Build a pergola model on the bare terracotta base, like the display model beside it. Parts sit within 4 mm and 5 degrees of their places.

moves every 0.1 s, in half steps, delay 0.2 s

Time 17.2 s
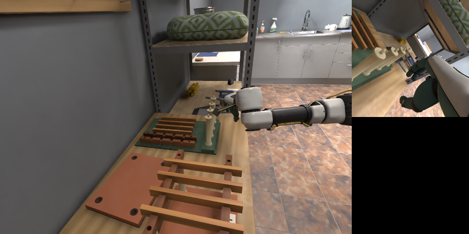C528 R552596423519591536480467592044t515517625i524577625m506576625r490540566l479539559e629571368

R439464517469494517500
R441480514470494515500
R442492512473494514500
R449502507478496513500
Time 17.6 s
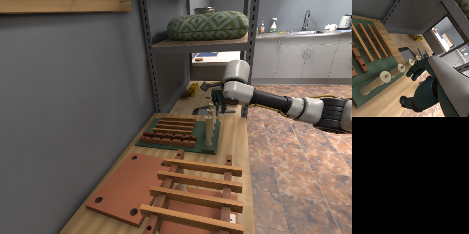C528 R539589426508599515479487597044t515517625i524577625m506576625r490540566l479539559e613575367

R461506503483498509500
R480504498
hold
hold
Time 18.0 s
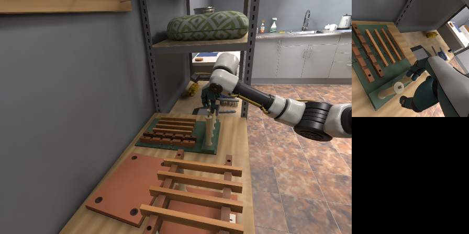C528 R530590427501600500477500597044t515517625i524577625m506576625r490540566l479539559e598576363

hold
R503496499
R503504502
R506518506
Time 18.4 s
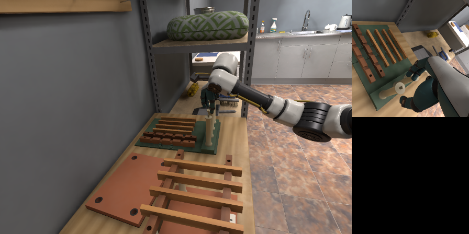C528 R529590427500600500477500597044t515517625i524577625m506576625r490540566l479539559e597576363

R506536506499500502500
R504548505
R503552502
R501554498
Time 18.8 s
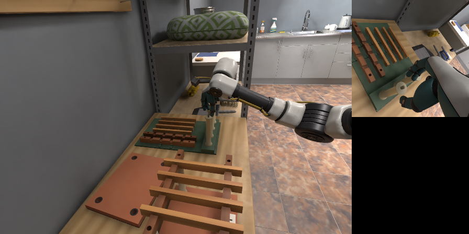C528 R530595429500600500477500597044t515517625i524577625m506576625r490540566l479539559e598577363

R502548497
R502538497
R502524497
hold
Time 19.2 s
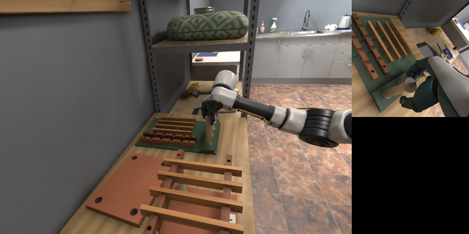C528 R530606429500600500477500597044t515517625i524577625m506576625r490540566l479539559e601581361

hold
hold
Rt500505500i500495500m500496500
hold
Rt500505500m500496500
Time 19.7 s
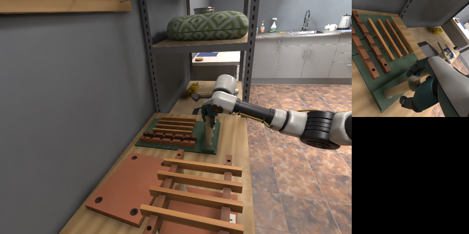C528 R530609429500600500477500597044t515517625i524577625m506576625r490540566l479539559e601582360

Rt500505499i500496500m500496500
Rt500505499i500496500m500496500
Rt500504500i500496500m500496500
Ri500496500m500496500
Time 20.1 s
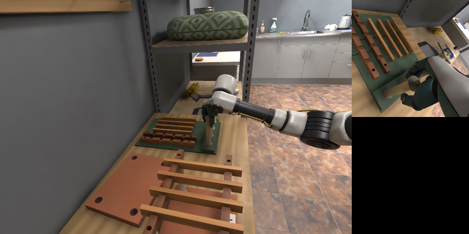C528 R530609429500600500477500597031t515524624i524570625m506570625r490540566l479539559e601582360

Rt500502500i500496500m500496500
Rt500504500i500496500m500496500
Ri500496500m500496500
Rt500504500i500496500m500496500
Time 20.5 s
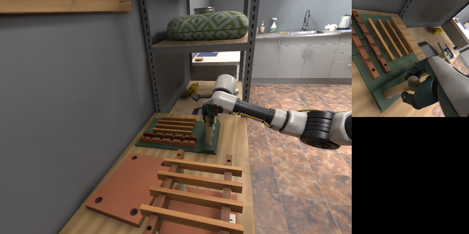C528 R530609429500600500477500597023t515527624i524565625m506565625r490540566l479539559e601582360

Rt500499500i500495500m500496500
Ri500501500m500496500
Rm500496500
Rm500496500
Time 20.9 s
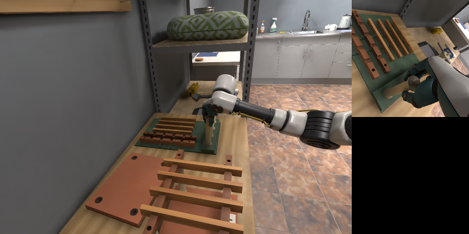C528 R530608429500600500477500597017t515529625i524562626m506560625r490540566l479539559e601582360

Rm500496500
Rt500503500i500499500m501500500
Rt500508498i499496499m500499499r500500499l500500499
Rr500500497l500500497
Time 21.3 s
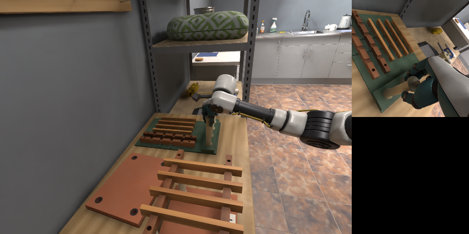C528 R530608429500600500477500597018t515528624i524564625m506557625r490540566l479539559e601582360

Ri499496499m500496498
Rt500507499m500495498r500500497l500500498
Rt501509498i500495499r500500497l501501498
Rt501510498l501501498
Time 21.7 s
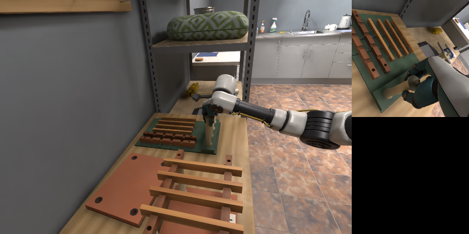C528 R530609429500600500477500597015t515530624i523562625m506557625r490540563l479539557e601582360

Rm500495498r500500497l500501498
Rl500500498
Rr500501497l500500498
hold
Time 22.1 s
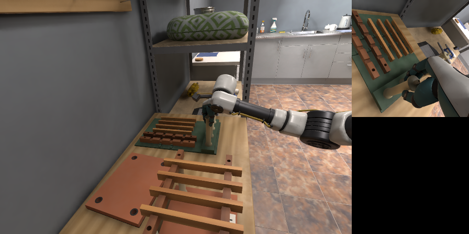C528 R530609429500600500477500597014t515530624i524562625m507557625r490540560l479541554e601582360

R504496498m499495498r500501498l500501498
hold
R504494498
Ri499495498r499501499
hold
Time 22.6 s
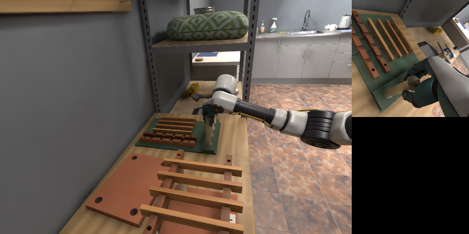C528 R530608429500600500477500597013t515531624i524562625m506556625r490541557l478541551e602582361

hold
R501482498
R501466498
R492446493500498500500
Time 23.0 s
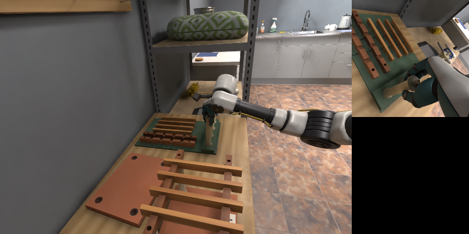C528 R531608429500600500477500597013t515531624i524562625m506556625r490542556l478541551e602582361

R480440483500496500500
R450456466500492500500t501511497i498494499r500501499
R425480451500488500500t501513496i498493498m500495498
R407498440501486498500t501514496i498492498
